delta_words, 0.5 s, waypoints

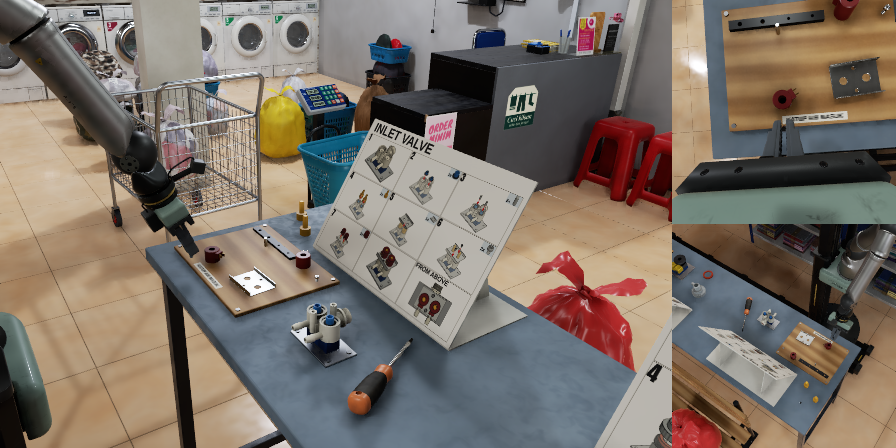R -269 541 1027, 31 92 22, 56 1 -83, 6. Base. Camera 582, 1 43 90, 100 -3 0

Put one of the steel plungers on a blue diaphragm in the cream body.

R right 65 up 33 near 59 tipnear 1 cw 5 open 1 B500500500
